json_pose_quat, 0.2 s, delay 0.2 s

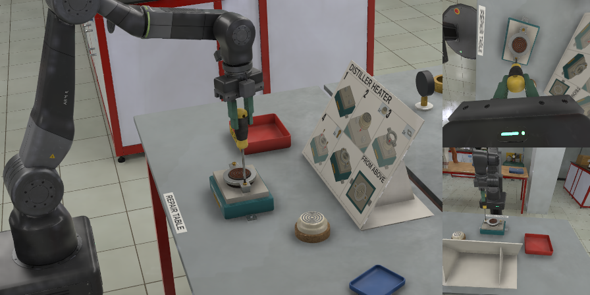R 563 20 251, 0 -2 -100, 95 31 0, 31. Base. Camera 162 -1527 1007, 19 87 -46, 96 -25 -7
{"arm": {"position": [0.563, 0.020, 0.251], "rotation": [0.006, 0.587, 0.810, -0.006], "gripper": 0.031}, "base": [0.000, 0.000, 0.000]}

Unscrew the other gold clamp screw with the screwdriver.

{"arm": {"position": [0.565, 0.023, 0.246], "rotation": [0.009, 0.136, 0.991, -0.002], "gripper": 0.000}}
